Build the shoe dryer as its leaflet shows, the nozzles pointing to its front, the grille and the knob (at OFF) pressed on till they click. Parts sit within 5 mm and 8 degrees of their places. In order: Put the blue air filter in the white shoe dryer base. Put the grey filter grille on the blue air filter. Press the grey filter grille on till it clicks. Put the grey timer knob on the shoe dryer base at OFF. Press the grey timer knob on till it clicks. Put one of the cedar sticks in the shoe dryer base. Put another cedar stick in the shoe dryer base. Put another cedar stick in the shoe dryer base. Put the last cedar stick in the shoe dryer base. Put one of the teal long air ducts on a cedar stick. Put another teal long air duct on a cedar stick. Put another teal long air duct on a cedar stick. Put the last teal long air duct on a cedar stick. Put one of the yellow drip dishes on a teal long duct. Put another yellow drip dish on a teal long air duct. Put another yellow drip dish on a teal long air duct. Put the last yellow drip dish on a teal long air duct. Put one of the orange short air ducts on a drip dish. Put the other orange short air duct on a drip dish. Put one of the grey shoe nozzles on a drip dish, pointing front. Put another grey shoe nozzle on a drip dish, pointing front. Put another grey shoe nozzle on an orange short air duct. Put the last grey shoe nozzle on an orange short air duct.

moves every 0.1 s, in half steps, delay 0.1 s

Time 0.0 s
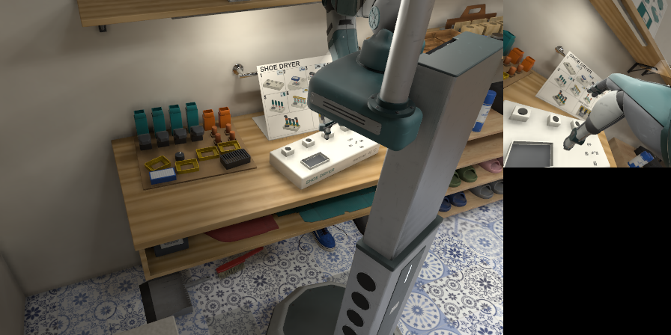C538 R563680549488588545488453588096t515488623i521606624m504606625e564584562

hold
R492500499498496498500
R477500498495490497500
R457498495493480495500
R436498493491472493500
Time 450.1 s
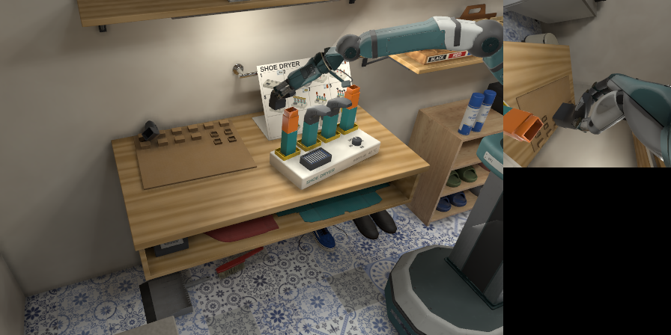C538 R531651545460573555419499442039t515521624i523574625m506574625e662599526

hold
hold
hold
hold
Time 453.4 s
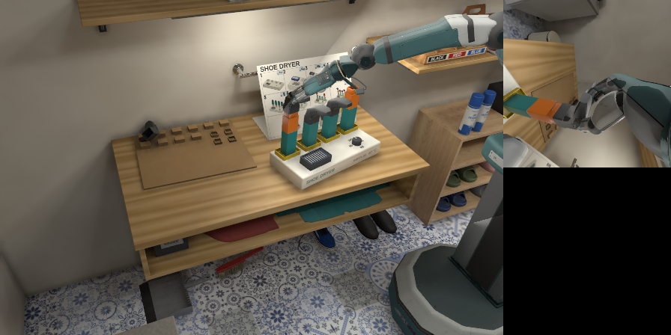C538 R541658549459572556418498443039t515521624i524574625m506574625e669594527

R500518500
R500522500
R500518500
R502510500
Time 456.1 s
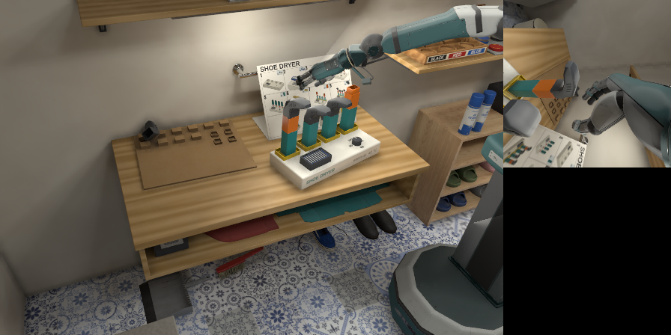C538 R553656569468578554408486464049t515515624i524579625m506579625e677588533

R556530598483532509500t500499500
R558528598483532509500
R557528596483532509500
R557528596484532511500
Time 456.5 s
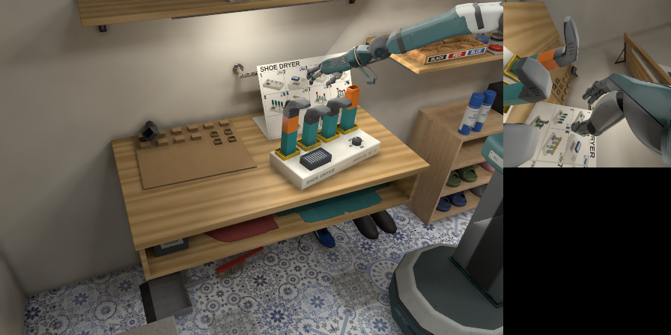C538 R565662589474583549403477489051t515514624i524580625m506580625e681587539

R558528598484532511500
R558528598484532513500
R560528597484532513500
R559528595486532513500
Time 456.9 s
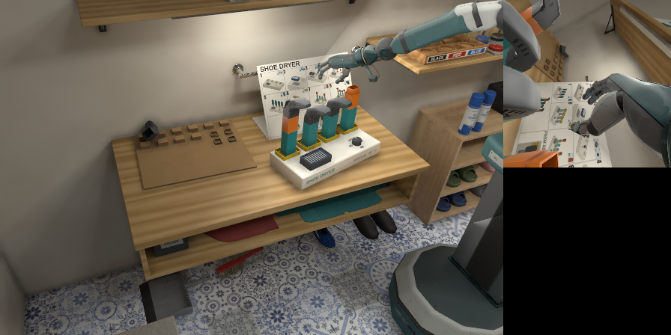C538 R577669608477587544407468515051t515514624i524580625m506580625e683588546

R560530597486530513500
R558530598486530515500
R557528594486530515500
R556526590488528514500
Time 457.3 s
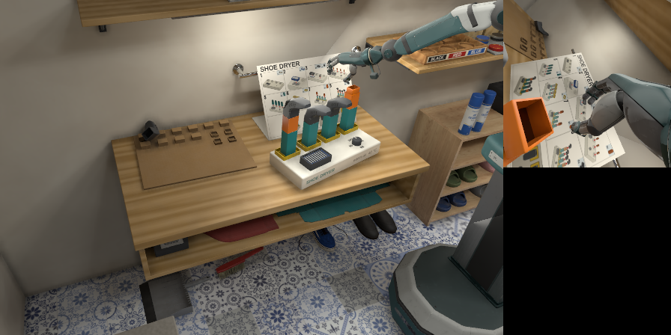C538 R588674626478589540415462537051t515514624i524580625m506580625e684590552

R548522575490524514500
R536516555493518509500
R522510533497510505500
R511504514
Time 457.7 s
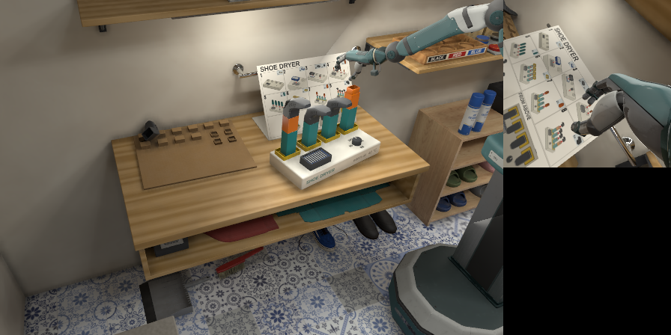C538 R597679641476590537427459554051t515514624i524580625m506580625e685593558

hold
hold
hold
B501500500
B505500500
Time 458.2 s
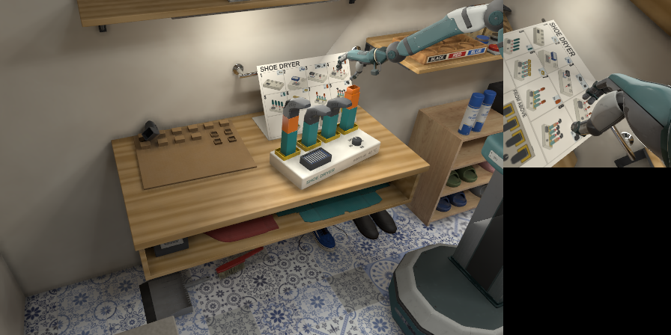C538 R598680643476590537428458556051t515514624i524580625m506580625e685593559

R500500500 B510500500
B516500500
B521500500
B527500500
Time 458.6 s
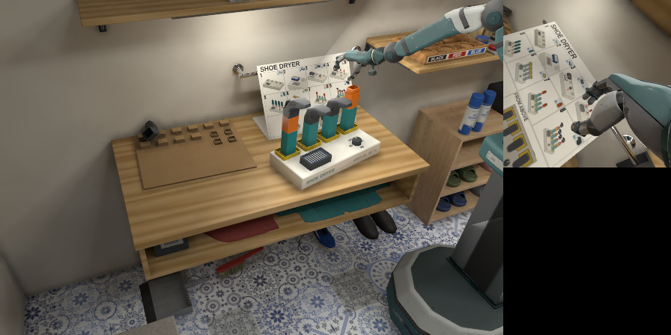C538 R595679642476590537428458556051t515514624i524580625m506580625e681593558

B532500500
B537500500
B541500500
B545500499
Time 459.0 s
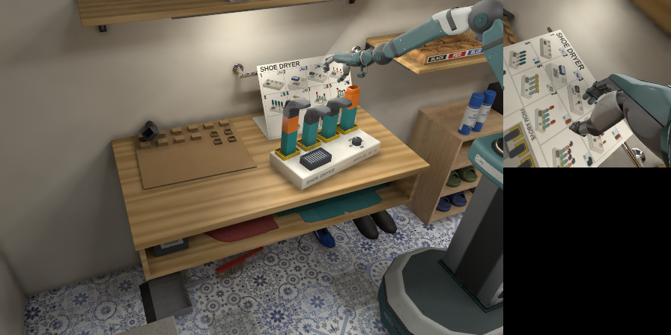C538 R583680637476590537428458556051t515514624i524580625m506580625e669593553

B550500499
B554500500
B558500500
B561500500
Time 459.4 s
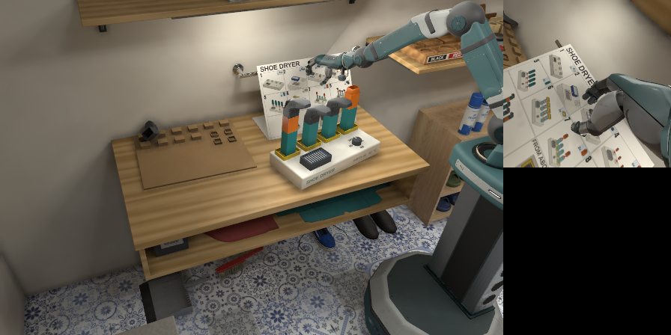C538 R563679630476590537428458556051t515514624i524580625m506580625e649593546

B564500500
B566500500
B569500499
B571500499
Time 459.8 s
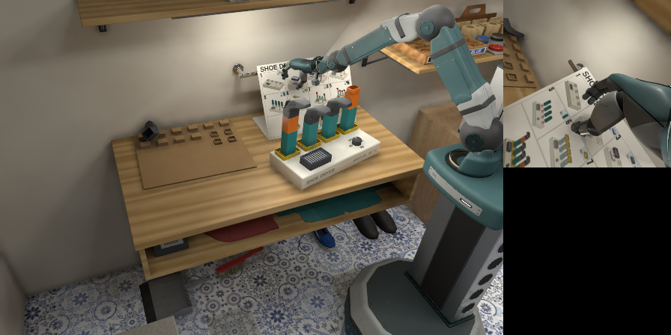C538 R534680618476590537428458556051t515514624i524580625m506580625e617593533

B573500499
B574500500
B575500500
B576500500
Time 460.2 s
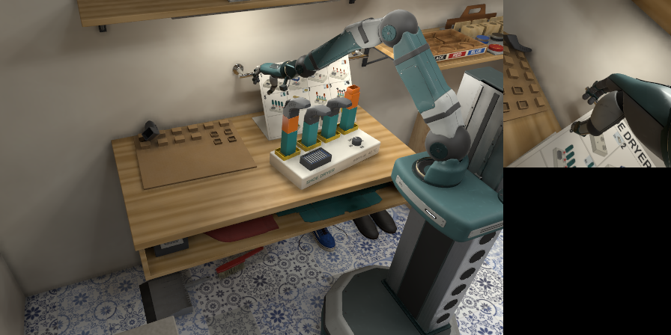C538 R505680607476590537428458556051t515514624i524580625m506580625e587593521

B575500499
B575500499
B574500500
B573500500
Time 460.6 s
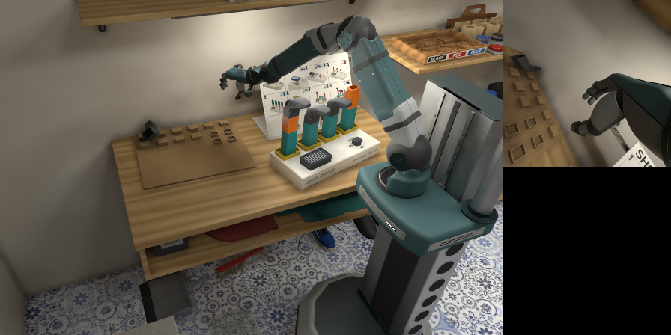C538 R475679596477590537428458556051t515514624i524580625m506580625e557593510

B571500500
B569500499
B567500499
B565500500
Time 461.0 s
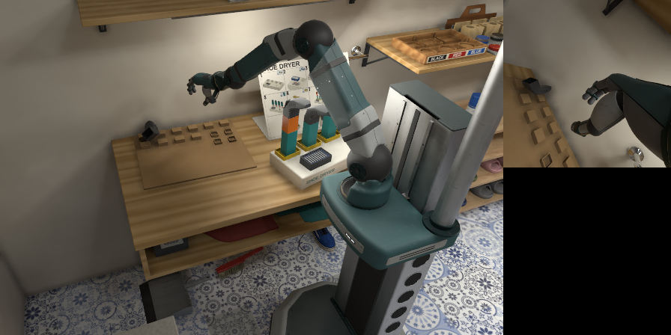C538 R450680586477590537428458556051t515514624i524580625m506580625e536593502

B562500500
B558500500
B554500500
B550500500
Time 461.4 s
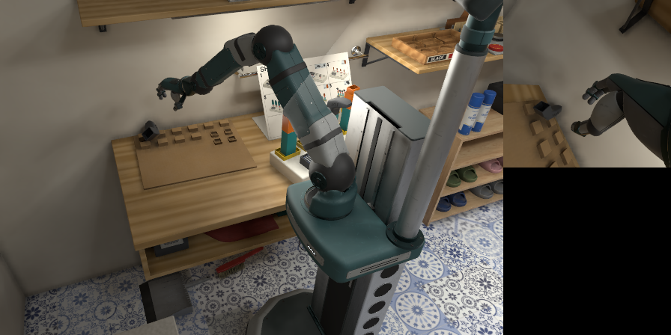C538 R422680575477590537428458556051t515514624i524580625m506580625e506593490

B546500499
B542500499
B537500500
B532500500
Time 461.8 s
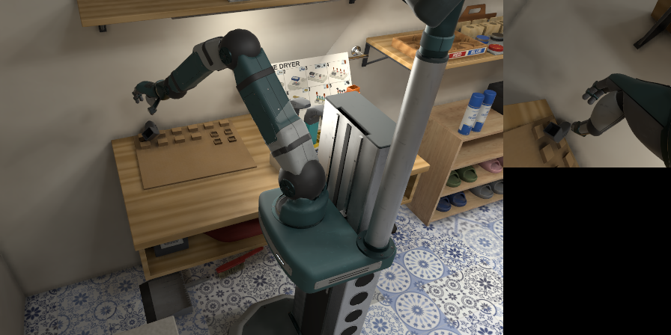C538 R406680569477590537428458556051t515514624i524580625m506580625e492593485

B527500500
B522500500
B516500500
B511500500
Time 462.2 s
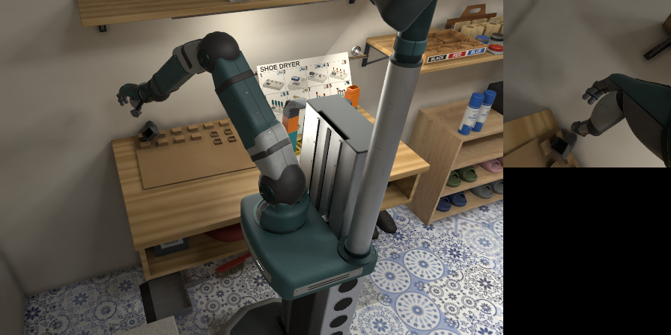C538 R394680564477590537428458556051t515514624i524580625m506580625e479593480

hold
hold
hold
hold
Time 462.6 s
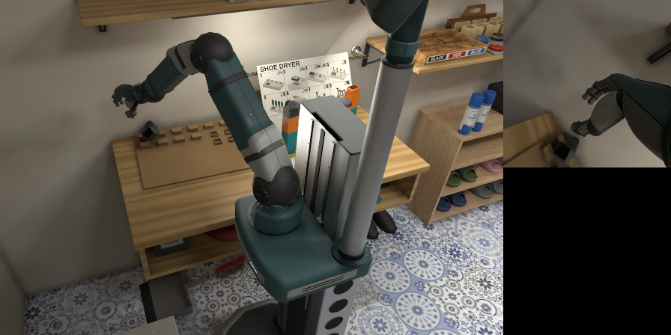C538 R392680564477590537428458556051t515514624i524580625m506580625e478593479

hold
R506514509500502500500
R513530518500504502500
R520552531500506502500
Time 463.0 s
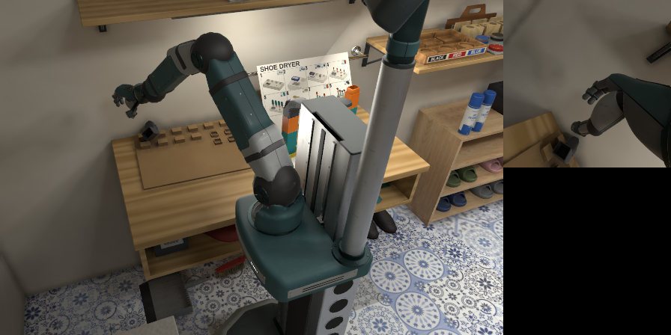C538 R393681565477590537429458556051t515514624i524580625m506580625e478594480

R525568538500508502500
R530576545500510502500
R531580547501510504500
R530578545501510504500
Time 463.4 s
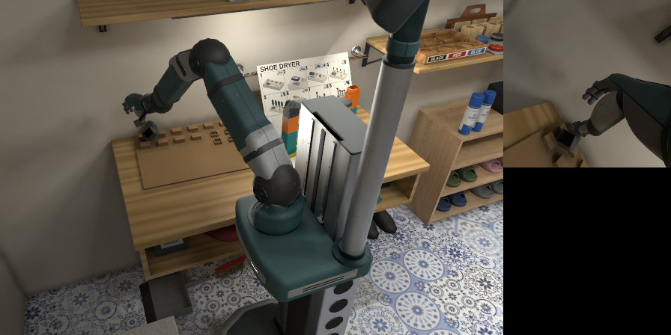C538 R398696574478590539433457561051t515514624i524580625m506580625e474604490

R528568542502508502500
R524552532502506502500
R516534522500504502500
R510518510
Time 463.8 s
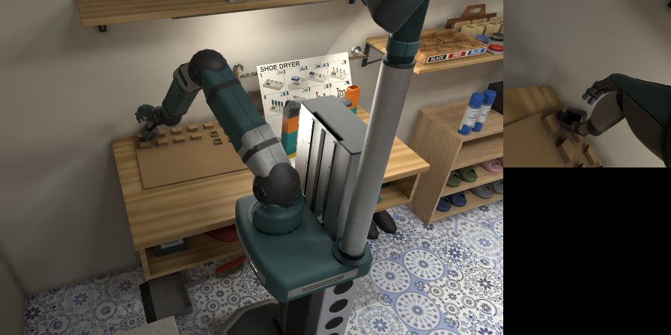C538 R403709581478589540438455564051t515514624i524580625m506580625e473612496

hold
hold
R500498500500500500500
hold
hold
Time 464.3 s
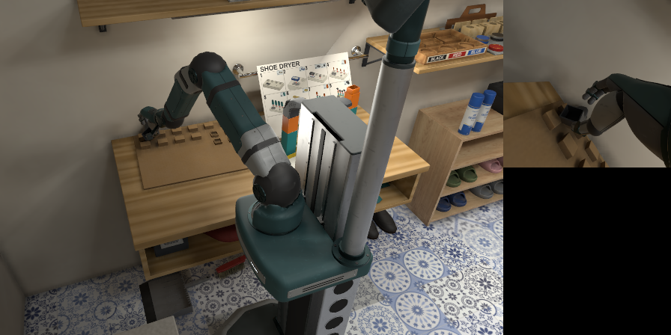C538 R404711582478589540438455565051t515514624i524580625m506580625e473612497

R497512507
R494524513
R493536517
R493538519502500500500
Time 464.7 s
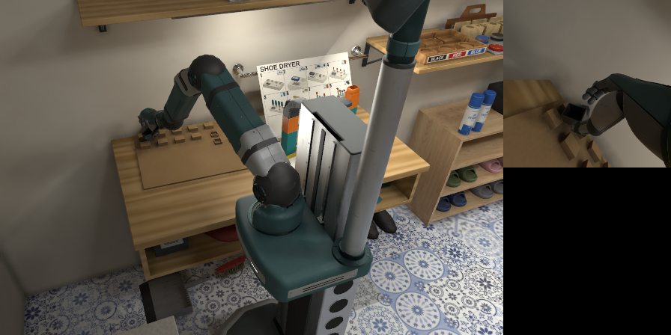C538 R403715585479589540438456565051t515514624i524580625m506580625e472617499

R495532515
R496522511
hold
R500502500
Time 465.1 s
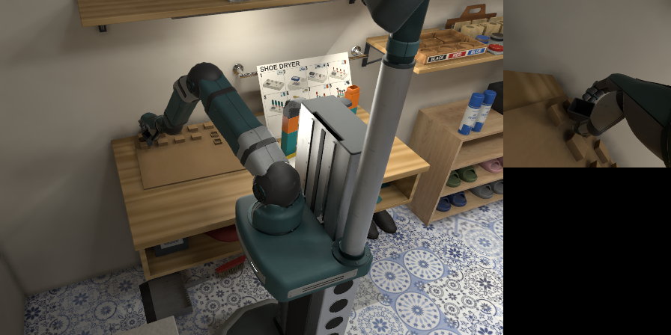C538 R402720587479589541438455565051t515514624i524580625m506580625e470622501

R500500500t500506500i500494500m500494500
Rt500512500i500488500m500488500
Rt500512500i500488500m500488500
Rt500501500i500499500m500499500
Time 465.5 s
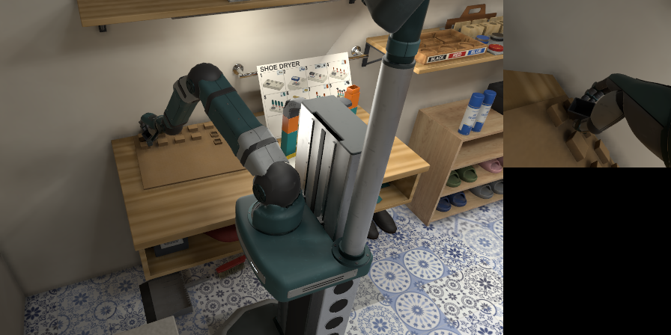C538 R402720587479589541438455565033t515522625i524570626m506570626e470622501

Rt501508498i499498499m500498498
Rt502520495i499492498m500492497
Rt503529490i498485496m500486495
Rt502527491
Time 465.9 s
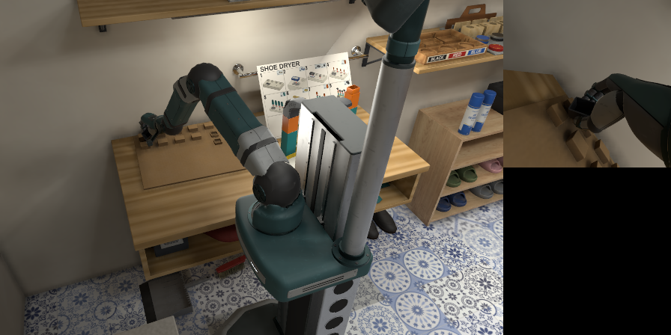C538 R402720587479589541438455565031t516525624i524571625m506570625e470622501

Rt502528491i498483496m499485495
hold
Ri499484496
Rt502529490
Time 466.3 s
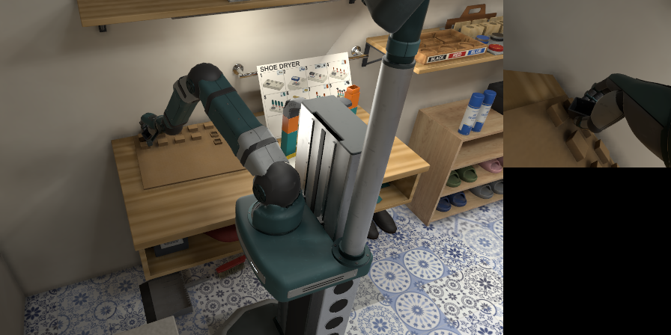C538 R402720587479589541438455565030t515525624i523570625m506569625e470622501

hold
hold
R501484496
R503468491
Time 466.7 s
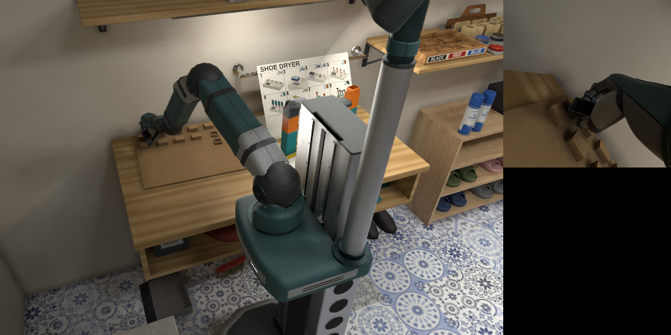C538 R402719587479589541438455565030t515525624i524570625m506569625e471621501

R504450489
R504438489
R504420489
R504408489498500500500
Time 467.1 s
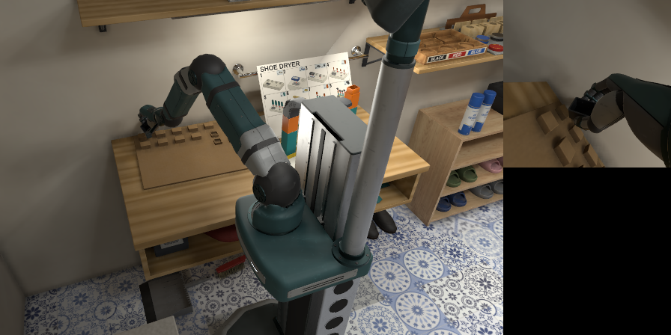C538 R403706585479589541438455564030t515525624i524570625m506569625e474611496

R509408492492504501500
R513426496486506500500
R520464501478512500500
R527498501470516501500
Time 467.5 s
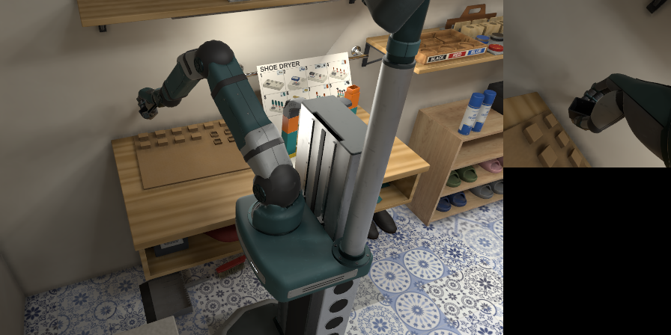C538 R406691583480592533442462572030t515525624i524570625m506569625e479602491

R533512494466518502500
R536510488468520502500
R539506481468520502500
R539508479467522500500
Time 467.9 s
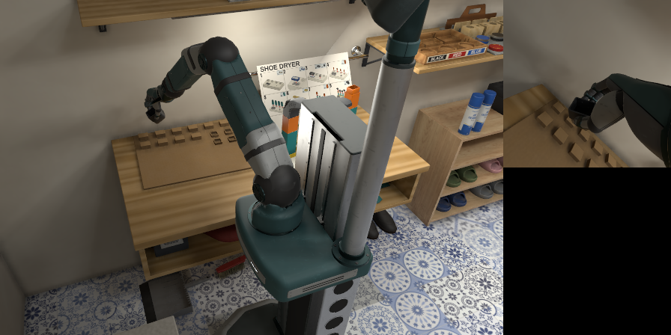C538 R413694580481597512454480586030t515525624i524570625m506570625e481599491

R539508481467522500500
R539508481469522499500
R539508481469524499500
R539508481469524499500
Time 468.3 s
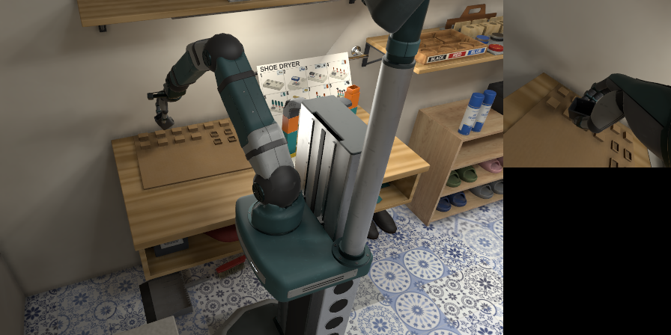C538 R421696575482598495467499594030t515525624i524570625m506570625e484598490

R537508481471524497500
R539508481471526497500
R539508481473526497500
R539508481473526497500
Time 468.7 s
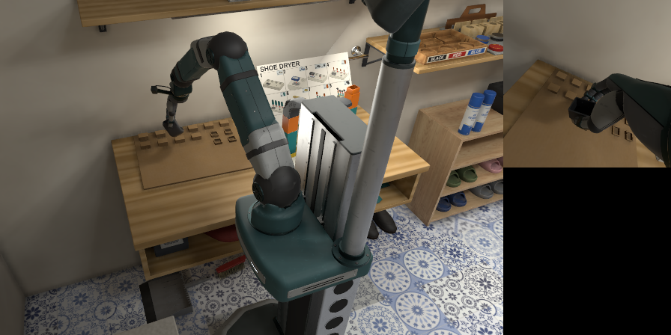C538 R429697570480595477486521597030t515525624i524570625m506570625e486597490

R539510481473528495500
R539510479473528495500
R537510479475528494500
R537508479474528492500
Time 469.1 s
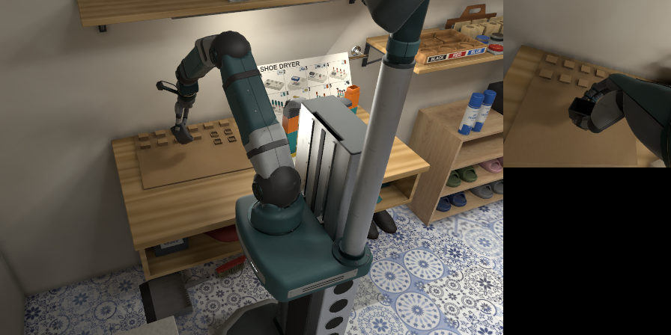C538 R437700565477590463506539592030t515525624i524570625m506570625e488597491

R539508481474528492500
R539508481476528492500
R539510479476528492500
R537510477476528490500
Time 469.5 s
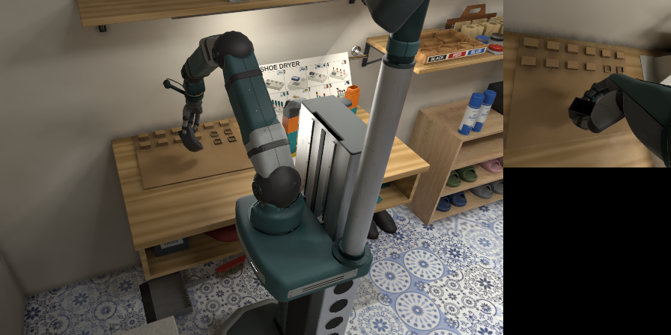C538 R446701560472583451530556577030t515525624i524570625m506570625e490598493

R537510479478528490500
R537510479478528490500
R537508477478530488500
R537508477478530488500
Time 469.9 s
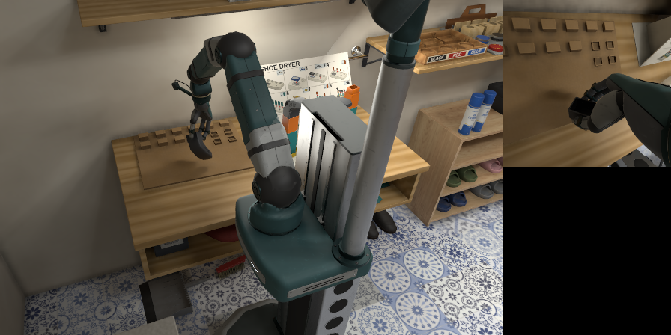C538 R454703555467577445551564558030t515525624i524570625m506570625e491599495

R537508477479528485500
R537508477479528485500
R537510477479528485500
R535510478479528483500
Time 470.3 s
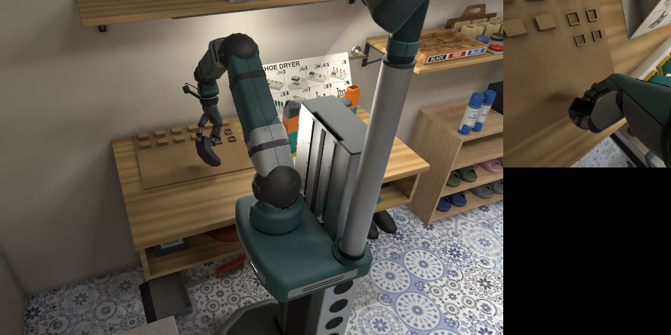C538 R461705551463572441566565538030t515525624i524570625m506570625e492600497

R535508478479528483500
R534508476479528483500
R534510476480528481500
R534508476480526481500
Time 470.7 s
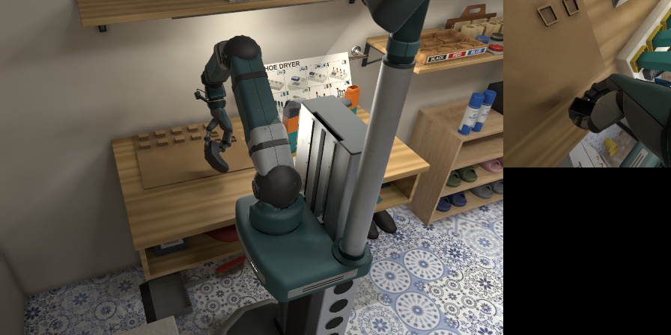C538 R469707546459568439579560513030t515525624i524570625m506570625e494603500

R534508476480526481500
R534508476480526479500
R534508476480526479500
R535508478480524479500
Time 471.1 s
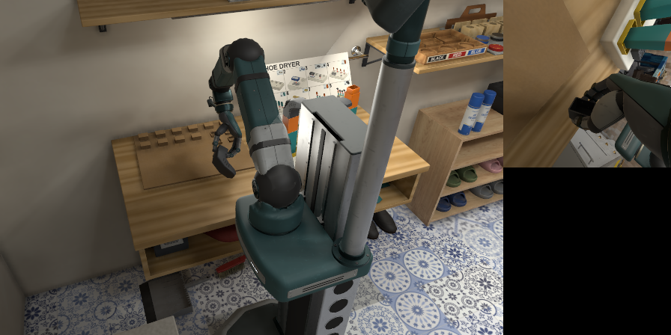C538 R477708540456565438588546485030t515525624i524570625m506570625e497606505

R534508476480524477500
R535508478480524477500
R534510476480522477500
R533508478480522477500
